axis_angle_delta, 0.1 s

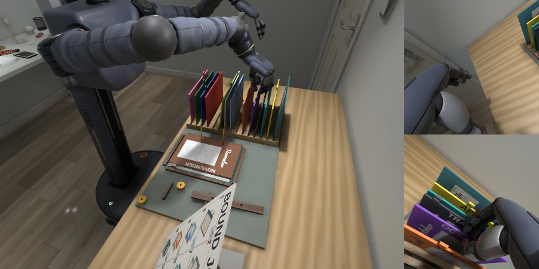R 610 22 166, 0 0 -100, 100 -5 0, 7, tips 15 35 125, 23 58 126, 6 57 126, -10 40 66, -21 39 59. L 514 325 249, 0 0 -100, -100 0 0, 96, tips 15 12 123, 21 -106 124, 4 -106 125, -12 -107 122, -28 -104 102. Base. Camera 634 -723 578, -23 72 -65, 96 29 -2

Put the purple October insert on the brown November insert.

right position: 0.0 0.0 0.1; rotation: 0.34 -0.88 -0.34 0.1; gripper: 0.8; thumb: 0.0 0.0 0.0; index: -0.1 0.0 0.0; middle: 0.0 0.0 0.0; ring: 0.0 0.0 0.0; little: 0.0 0.0 0.0
left position: 0.0 0.0 0.0
